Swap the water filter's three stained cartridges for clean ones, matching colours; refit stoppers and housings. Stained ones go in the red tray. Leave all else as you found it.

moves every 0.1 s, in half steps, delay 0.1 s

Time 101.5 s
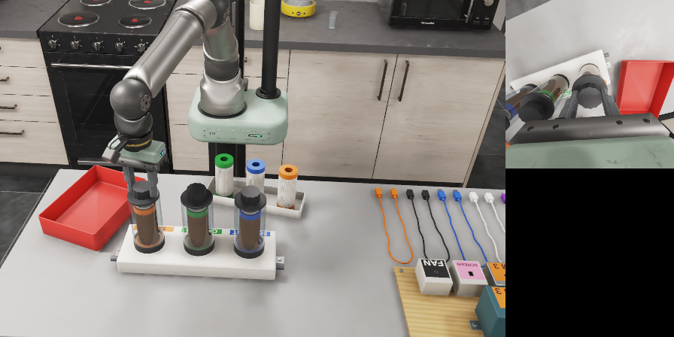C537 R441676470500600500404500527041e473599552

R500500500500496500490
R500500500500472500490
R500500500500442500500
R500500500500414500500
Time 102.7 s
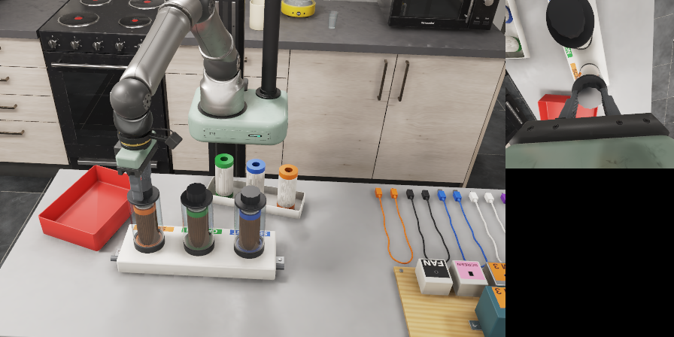C537 R441676470500600500491500400041e464597555

R500498500500392500500
R500498500500392500500
R501498501500392500500
R501498501500392500500e470502507
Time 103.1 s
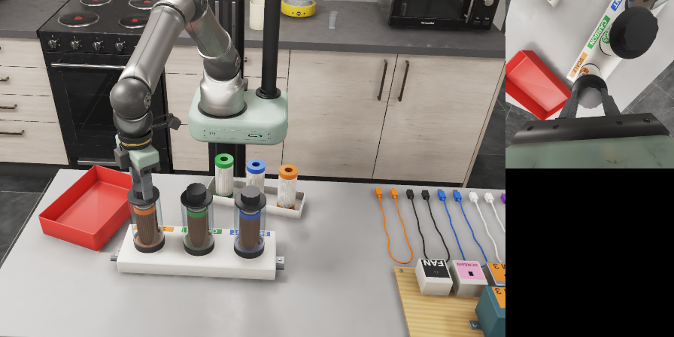C537 R441675470500600500568500427041e459597556

R501498501500392500500
R500498500500392500500
R501498501500394500500
R501498501500392500500
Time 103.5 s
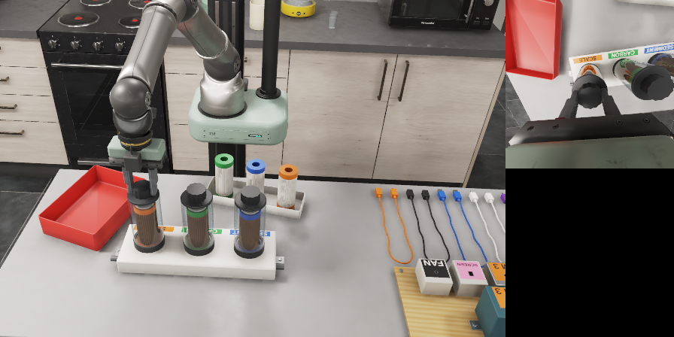C537 R441675470500600500599500512041e452598558

R500496500500392500500
R500496500500394500500
R500496500500394500500
R500496500500392500500
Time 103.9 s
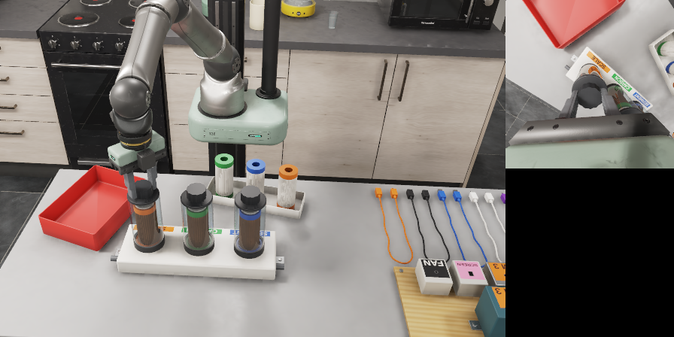C537 R441675470500600500566500575041e448599558

R500496500500392500500
R500496500500392500500
R500496500500392500500
R500496500500392500500e472512503
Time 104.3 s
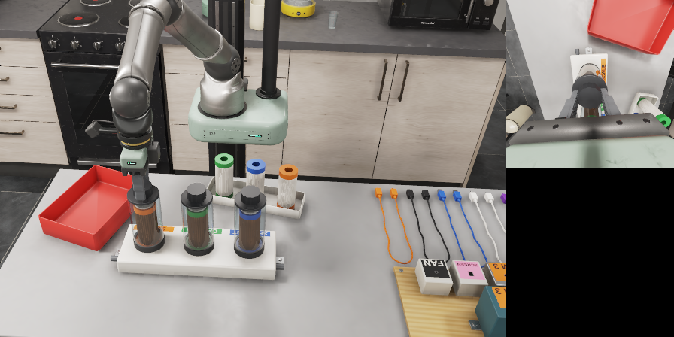C537 R441675470500600500479500598041e442601559

R500496500500392500500
R500496500500392500500
R500496500500394500500
R500496500500404500500
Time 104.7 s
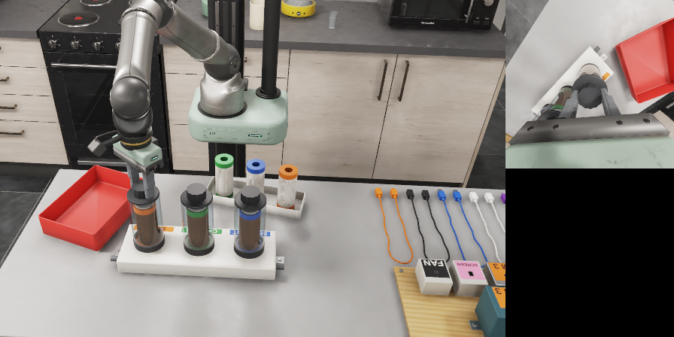C537 R441675470500600500419500559041e438603560

R500494500500420500500
R501496499500452500500
hold
hold
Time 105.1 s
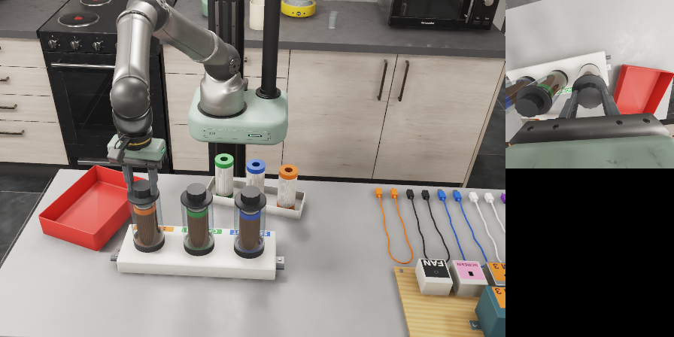C537 R441675470500600500401500514041e434605560

R500496500500502500514
hold
hold
R500502500500500500500
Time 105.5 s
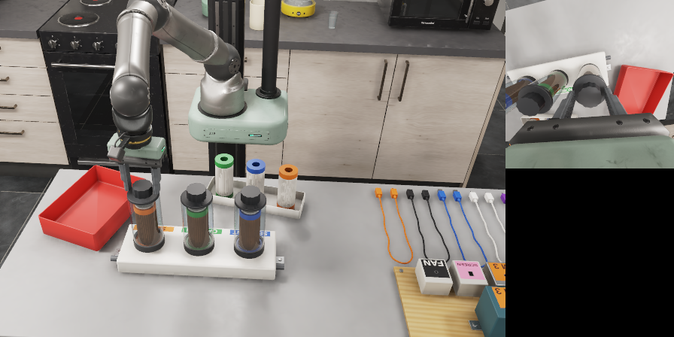C537 R441674470500600500401500514055e435605560

R500502500500504500500
R501500501500530500500
R500500500500558500500
R500500500500582500500
